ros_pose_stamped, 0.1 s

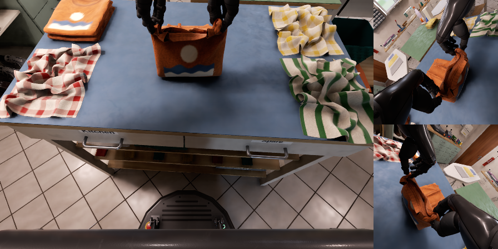R 516 -82 1036, -6 -4 -100, 85 53 -7, 2, tips 15 40 122, 21 57 124, 4 58 125, -12 54 122, -27 56 110. L 509 73 1041, -6 4 -100, -87 49 7, 1, tips 15 -35 124, 21 -50 125, 5 -52 125, -13 -46 122, -28 -49 109. Base. Head 0 56. Camera 114 0 1298, 47 0 -88, 0 -100 0
right_pose: {position: {x: 0.5159, y: -0.0824, z: 1.0360}, orientation: {x: -0.485, y: -0.874, z: 0.031, w: 0.016}}
right_gripper: {position: 0.0022}
right_thumb: {thumb_x: 0.0153, thumb_y: 0.0403, thumb_z: 0.1222}
right_index: {index_x: 0.0213, index_y: 0.0570, index_z: 0.1244}
right_middle: {middle_x: 0.0036, middle_y: 0.0580, middle_z: 0.1251}
right_ring: {ring_x: -0.0124, ring_y: 0.0537, ring_z: 0.1219}
right_little: {little_x: -0.0274, little_y: 0.0558, little_z: 0.1096}
left_pose: {position: {x: 0.5094, y: 0.0729, z: 1.0413}, orientation: {x: 0.502, y: -0.864, z: -0.033, w: 0.018}}
left_gripper: {position: 0.0008}
left_thumb: {thumb_x: 0.0150, thumb_y: -0.0352, thumb_z: 0.1236}
left_index: {index_x: 0.0212, index_y: -0.0504, index_z: 0.1255}
left_middle: {middle_x: 0.0046, middle_y: -0.0516, middle_z: 0.1252}
left_ring: {ring_x: -0.0129, ring_y: -0.0464, ring_z: 0.1218}
left_little: {little_x: -0.0279, little_y: -0.0490, little_z: 0.1094}
base: {forward: 0.0000, left: 0.0000, turn_left: 0.000}
head: {pan: -0.002, tilt: 0.979}

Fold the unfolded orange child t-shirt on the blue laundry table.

right_pose: {position: {x: 0.5158, y: -0.0825, z: 1.0368}, orientation: {x: -0.485, y: -0.874, z: 0.031, w: 0.016}}
right_gripper: {position: 0.0000}
right_thumb: {thumb_x: 0.0157, thumb_y: 0.0453, thumb_z: 0.1204}
right_index: {index_x: 0.0210, index_y: 0.0535, index_z: 0.1232}
right_middle: {middle_x: 0.0038, middle_y: 0.0571, middle_z: 0.1241}
right_little: {little_x: -0.0273, little_y: 0.0558, little_z: 0.1096}
left_pose: {position: {x: 0.5093, y: 0.0732, z: 1.0421}, orientation: {x: 0.502, y: -0.864, z: -0.033, w: 0.017}}
left_gripper: {position: 0.0000}
left_thumb: {thumb_x: 0.0163, thumb_y: -0.0453, thumb_z: 0.1205}
left_index: {index_x: 0.0203, index_y: -0.0428, index_z: 0.1225}
left_middle: {middle_x: 0.0038, middle_y: -0.0500, middle_z: 0.1240}
left_ring: {ring_x: -0.0129, ring_y: -0.0464, ring_z: 0.1219}
left_little: {little_x: -0.0278, little_y: -0.0490, little_z: 0.1094}
base: {forward: 0.0329, left: -0.0008, turn_left: 0.000}
head: {pan: 0.000, tilt: 0.978}
